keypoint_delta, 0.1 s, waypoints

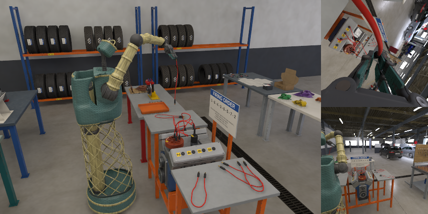R 136 406 2395, 46 58 -68, 43 -81 -39, 15. Base. Camera 1128, 0 37 93, 100 1 0

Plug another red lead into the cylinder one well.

R500501501505487493492511505 B500500500
